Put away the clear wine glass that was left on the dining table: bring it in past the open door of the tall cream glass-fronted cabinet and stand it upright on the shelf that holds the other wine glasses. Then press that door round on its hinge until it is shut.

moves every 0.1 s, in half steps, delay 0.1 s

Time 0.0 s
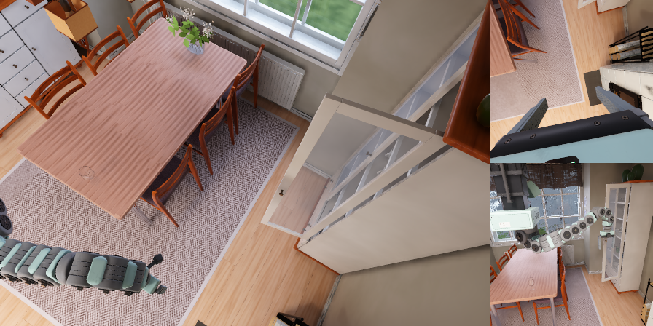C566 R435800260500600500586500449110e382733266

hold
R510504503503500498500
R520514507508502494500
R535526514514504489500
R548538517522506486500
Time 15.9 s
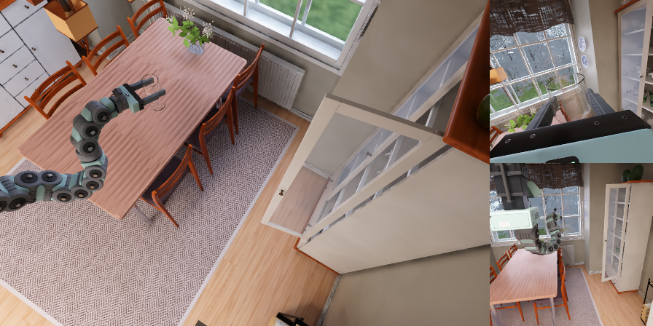C566 R431748445573518566567500426068e372782367

B525509483
B528510480
B532511478
B536512476
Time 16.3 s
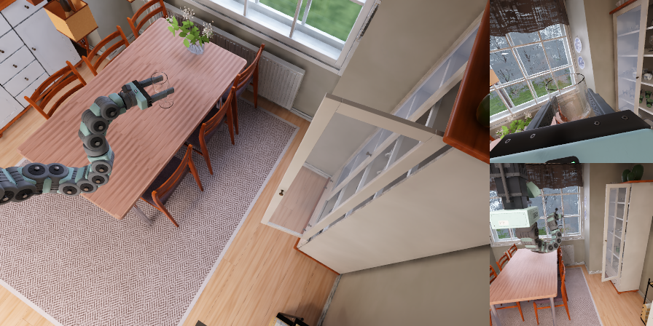C566 R441748448576518562563500423068e378782373

B539513474
B542514472
B545516469
B548517467
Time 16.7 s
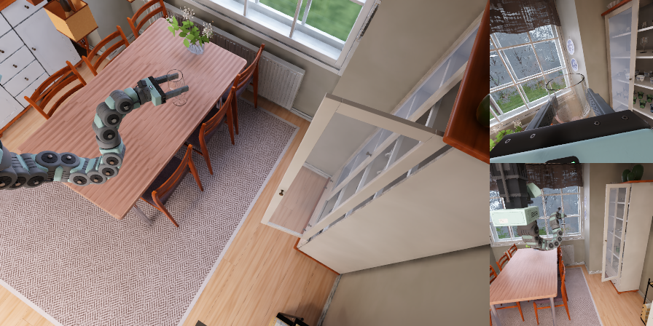C566 R456748451581518556557500418068e388782382

B550517466
B553518464
B556518462
B559519460
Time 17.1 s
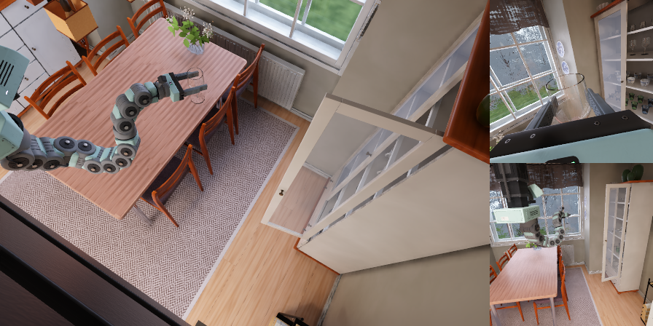C566 R477748454586518547548500412068e401782393

B561520459
B562521458
B564521457
B566521456
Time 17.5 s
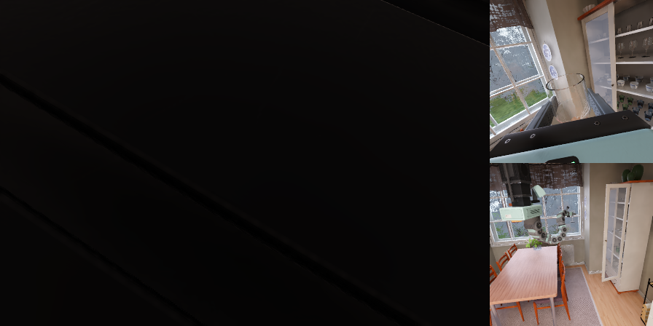C566 R502748455592518536537500407068e419782404

B567522455
B568522454
B569522453
B570522452
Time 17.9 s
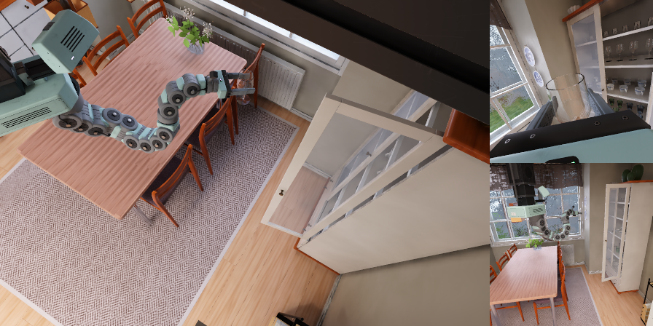C566 R530748452596518523523500403068e441782413

B570523452
B570523453
B570523453
B570523453
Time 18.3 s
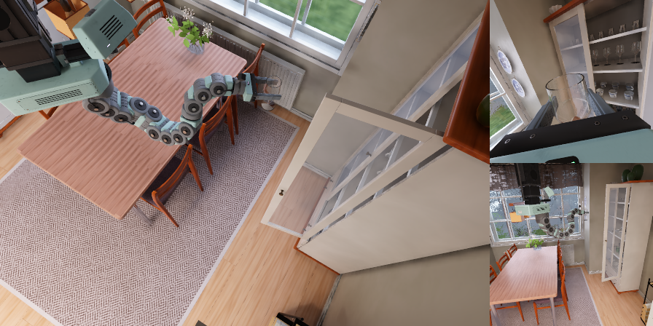C566 R558748445598518509509500400068e464782419

B570523453
B570522453
B569522453
B567522454
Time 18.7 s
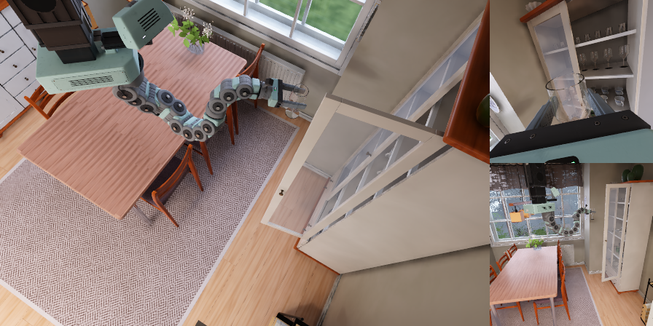C566 R585748434598518494494500400068e488782422

B565521456
B564521457
B563521458
B561520459
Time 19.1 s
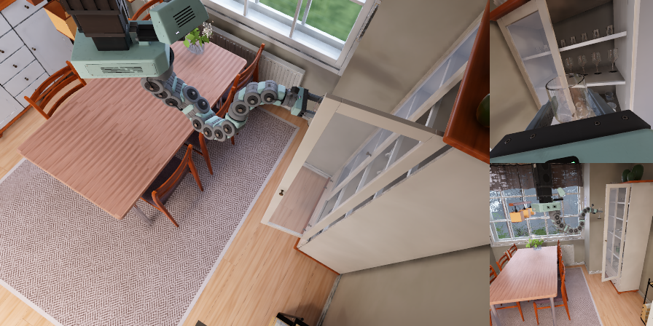C566 R609748419596518480480500402068e511782421

B559519460
B556518461
B554518463
B551518466
